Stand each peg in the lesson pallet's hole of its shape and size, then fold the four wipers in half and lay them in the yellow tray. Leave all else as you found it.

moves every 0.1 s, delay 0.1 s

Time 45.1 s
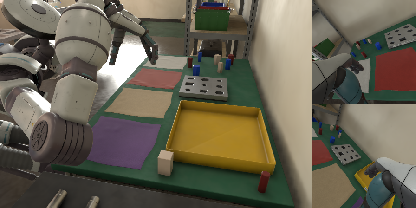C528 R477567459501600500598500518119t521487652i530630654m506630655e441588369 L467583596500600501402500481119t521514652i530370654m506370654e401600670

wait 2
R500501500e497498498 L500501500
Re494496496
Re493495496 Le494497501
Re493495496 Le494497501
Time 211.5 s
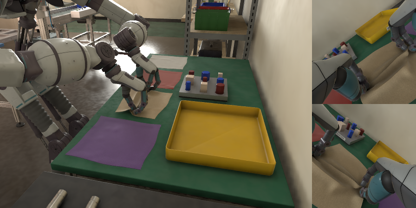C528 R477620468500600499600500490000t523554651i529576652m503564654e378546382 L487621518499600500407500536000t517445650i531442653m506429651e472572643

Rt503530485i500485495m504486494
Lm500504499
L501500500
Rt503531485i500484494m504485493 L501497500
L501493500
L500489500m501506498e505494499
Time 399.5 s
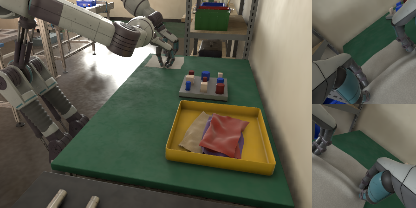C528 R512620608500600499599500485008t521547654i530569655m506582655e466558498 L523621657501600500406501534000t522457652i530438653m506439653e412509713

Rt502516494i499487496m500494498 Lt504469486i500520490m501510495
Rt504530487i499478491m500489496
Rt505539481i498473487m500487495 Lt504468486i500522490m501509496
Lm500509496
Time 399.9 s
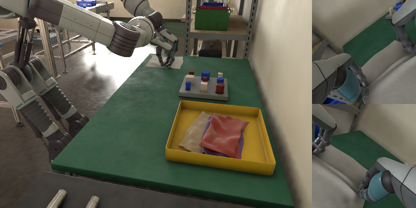C528 R512620608500600499599499485000t520554652i532567655m506574652e466558498 L523621657501600500406501534000t522455651i529437653m507443652e412508713

Rt507529485 Li499523490
Rt507521489i497480490 Lt503466485i499523489
Lt504465485i498524489
Rt508521489 Li498523489
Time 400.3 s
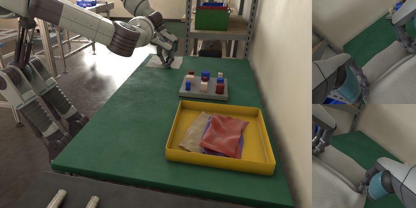C528 R512620608501600499599499485000t517565647i531561653m506573652e466558498 L523621657501600500406501534000t522456652i530439653m505446651e412508713

hold
Ri498480490 Lt504464485i498524489
Li498524488
hold
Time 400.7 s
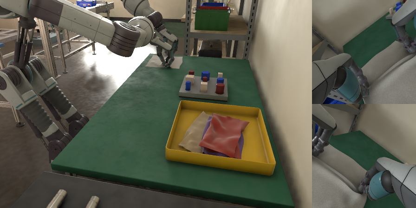C528 R512620608501600499599499485000t517565648i530561653m505574652e466558498 L522621657501600500406501534000t522456652i530441654m505446651e412508713

R500501499i498479490 L501501501t504463484i498524488
R500499499 L501499501
R501496500 L501496500
R501492500m501493497 L501493500
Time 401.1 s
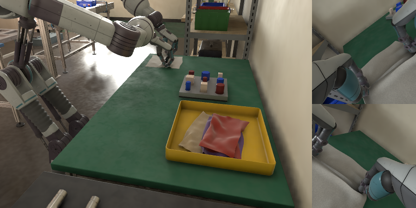C528 R511620608500600499599499485000t517565648i531560653m505574652e466558498 L523620658501600500406501534000t522455653i530441654m505445652e412508713

R500489500 L500490500
R499489500 L500489500
R499491500 L500490500
R500493500 L500492500
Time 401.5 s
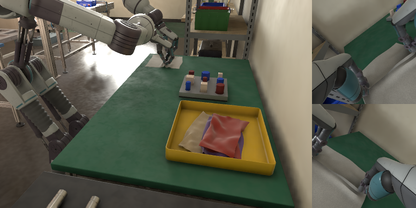C528 R511615608500600499599499485000t517565648i531559653m506574652e467555497 L523616657501600500406501534000t521455653i530441654m505445652e410506713

R501495500 L500495500
R501497501 L500497500
R500498501
hold
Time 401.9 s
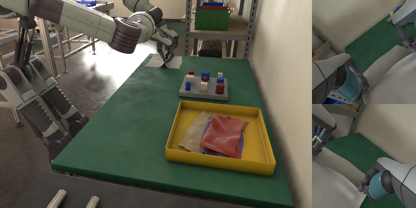C528 R512613608500600499599500485000t517565648i531559653m506574652e467554497 L523614657501600501406501534000t521455653i530441654m505445652e410506714

hold
R500501499
hold
hold
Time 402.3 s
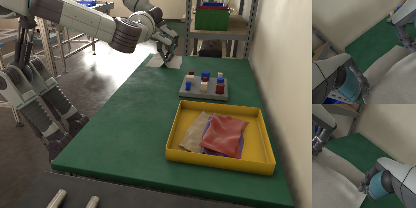C528 R512613607500600499599500485000t517565648i531559653m506574652e467554497 L523614657501600500406501534000t521455653i530441654m505445652e410506714

hold
R499501500
L499501500
hold
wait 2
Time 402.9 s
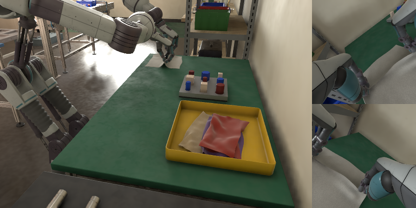C528 R511613607500600499599500485000t517565648i531559653m506574652e467555497 L522614657501600500406501534000t521455653i530441654m505445652e410506714

hold
R500497500 L500498500
R500495500 L500495500
R500492500 L500491500
R500490500 L500489500
R500487500 L500487499
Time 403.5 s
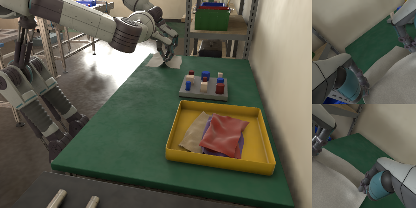C528 R511611607500600499599500485000t517565648i531559653m506574652e468553497 L522612658501600500406501534000t521455653i530441654m505445652e409504714

R500486501e501497500 L500487499
R500486501 L500486500
R500486501 L500486500
R501486500 L500485500e495499501
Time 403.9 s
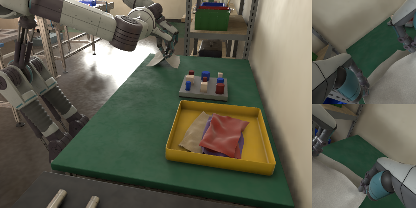C528 R511605608500600499599500486000t517565648i531559653m506574652e469551497 L522606657501600501406501534000t521455653i530441654m505445652e407502714

R500486500 L500486500
R500487500 L500486500
R500488500e506486499 L499490499
R501490500e507482499 L500491499
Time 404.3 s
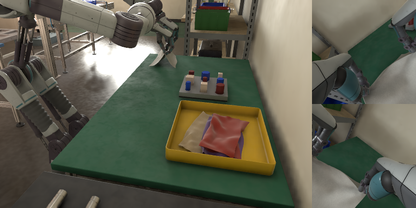C528 R511600608500600499599500485000t517565648i531559653m506574652e470547497 L522600657501600501406501534000t521455653i530441654m505445652e404502715

R500493501t508522488e505484499 L501493500
R500497501e502491500
hold
hold
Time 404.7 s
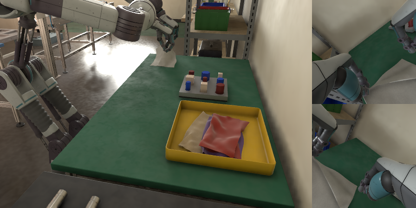C528 R512597608500600499599499486000t517565648i531559653m506574652e471542497 L522598657501600501406501534000t521455653i530441654m505445652e404501715

hold
hold
hold
hold
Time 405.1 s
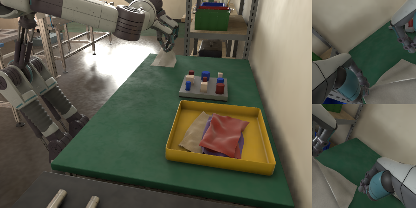C528 R512597608500600499599500486000t517565648i531559653m506574652e471542497 L522598657501600501406501534000t521455653i530441654m505445652e404501715

hold
hold
hold
hold
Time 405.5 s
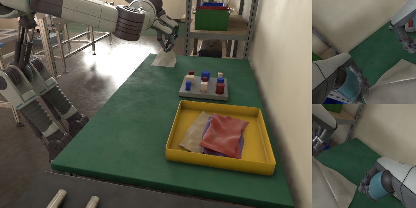C528 R512597608500600499599500486000t517565648i531559653m506574652e471542497 L522598657501600501406501534000t521455653i530441654m505445652e404501715

hold
R499501502501500499500t508516491i498485492m501495498
R498503504502500498500t506494501i499503499m500505501
R498505506503500497500t505470505i500521502m500513502
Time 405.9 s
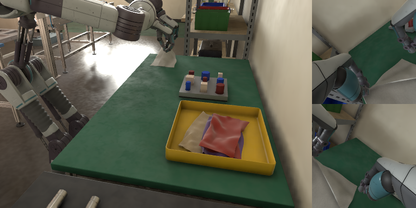C528 R511597608501600500599499486000t516565647i529560653m506574652e471543497 L522598657501600501406501534000t521455653i530441654m505445652e404501715

R497506508503500496500t503463506i501528503m500517502
R496508511504500495500i500526503m500514501
R495510513505500494500t503478502i500518500
R495512514506501493500
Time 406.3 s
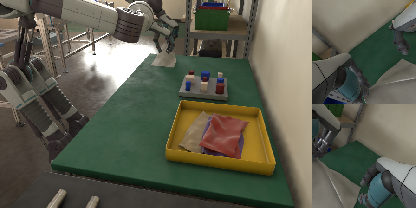C528 R510600612507600505599493485038t518530653i529585655m505591654e470546498 L522598657501600501406501534000t521455653i530441654m505445652e404501715

R495512515507501492500
R494513516507500492500
R494513516507500492500t500499500i500501500e494517506
R496515515506500492500e492521506
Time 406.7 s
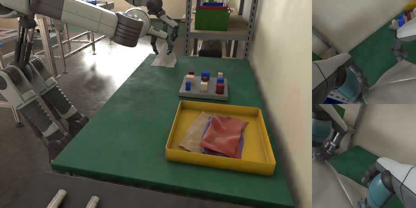C528 R509605619518597514597484484049t522523653i530593654m505593654e468551501 L522598657501600501406501534000t521455653i530441654m505445652e404501715

R498517512505500493500e496509507
R501517510503500496500e500499508
R503515508e500497509
R503515506e499501507
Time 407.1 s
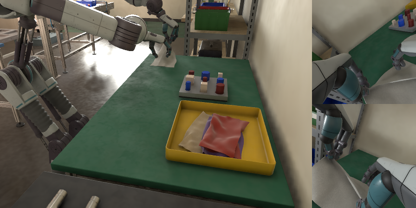C528 R509612624526595520596477482050t521523653i530593654m505593654e467554504 L522598657501600501406501534000t521455653i530441654m505445652e404501715

R503511504e499500506
R502509502e499501504
R501505502e500500503
R500503501e500500502
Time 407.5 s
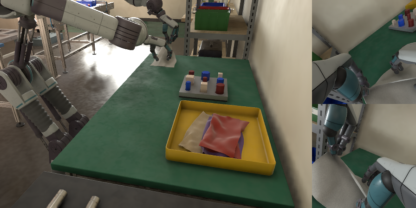C528 R510616626526595520596478482050t521523653i530593654m505593654e467554506 L523598657501600501406501534000t521455653i530441654m505445652e404501715

hold
R500500500
R500501500
hold
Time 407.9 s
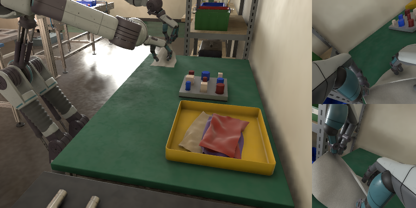C528 R510617626526595520596478482050t521523653i530593654m505593654e467554506 L522598657501600501406501534000t521455653i530441654m505445652e404501715

hold
R501500500
R503500499
R506500498
R508500497
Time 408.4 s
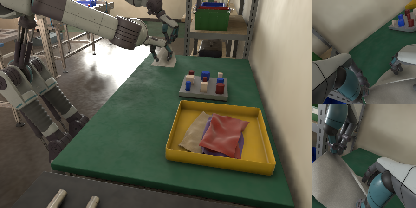C528 R511617626526595520596478482050t521523653i530593654m505593654e467554506 L522598657501600501406501534000t521455653i530441654m505445652e404501715

R509500496
R510500496
R510500495
R510500494e499503495
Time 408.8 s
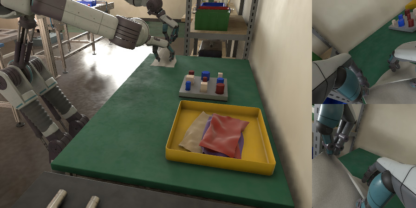C528 R515617625526595520596478482050t521523653i530593654m505593654e467553505 L522598657501600501406501534000t521455653i530441654m505445652e404501715

R509500493
R507501492
R505500490
R503500489
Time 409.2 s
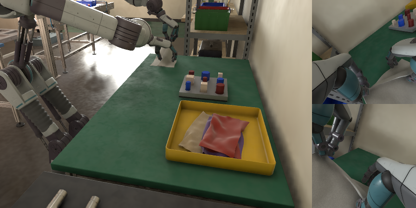C528 R518617622526595520596478482050t521523653i530593654m505593654e467553501 L522598657501600501406501534000t521455653i530441654m505445652e404501715

R502500488
R500500489
R500499490
R501500490
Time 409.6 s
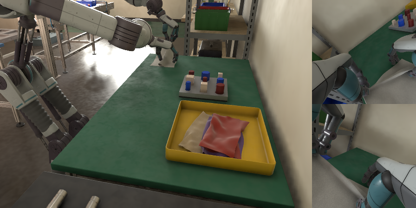C528 R518617617526595520596478482050t521523653i530593654m505593654e468553497 L522598657501600500406501534000t521455653i530441654m505445652e404501715

R501500492
R500500494
hold
hold
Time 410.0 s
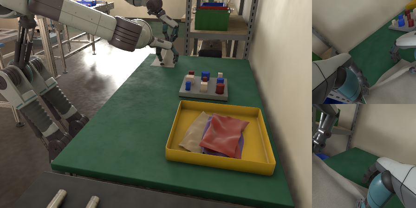C528 R519617614526595520596478482050t521523653i530593654m505593654e468552494 L522598657501600500406501534000t521455653i530441654m505445652e404501715

hold
R500500500500500502500t500503500i500498500m500498500e498505499
R498500500500500503500t500505500i500496500m500495500e497509499
R497501501499500504500t500505500e496511499
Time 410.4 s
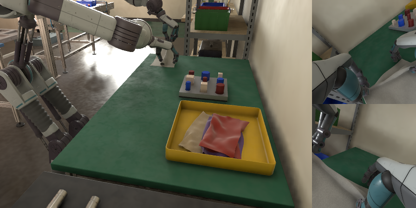C528 R519617614524595520596479482048t522524653i530592654m505592654e467554494 L522598657501600500406501534000t521455653i530441654m505445652e404501715

R497501502499499505500t500504500i500496500m500495500e496511500
R497501502499499505500t500504500i500496500m500495500
R496501501499499504500i500496500m500495500
R495501501499499504500t500504500i500496500m500495500
